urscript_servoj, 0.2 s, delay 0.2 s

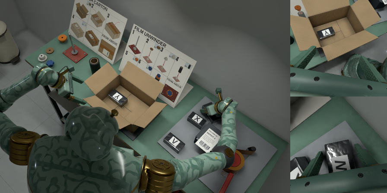R joints 56 51 -53 58 -109 66 -62, 600 -430 31, 42 31 -85, 59 -81 0, 78. L joints 55 61 -34 131 -118 94 -32, 409 182 262, 27 -55 -79, -90 -43 -1, 110. Torso joints 368. Base. Camera -237 -253 1312, 54 12 -83, 22 -98 1
servoj([0.9713, 0.8975, -0.9225, 1.0153, -1.8947, 1.1560, -1.0803]) # right
rq_move(74) # right
servoj([0.9651, 1.0590, -0.5919, 2.2808, -2.0607, 1.6419, -0.5641]) # left
rq_move(0) # left
set_torso([0.368])
set_base([0.000, 0.000, 0.0000])

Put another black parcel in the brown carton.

servoj([0.9734, 0.8975, -0.9231, 1.0150, -1.8957, 1.1576, -1.0797]) # right
rq_move(151) # right
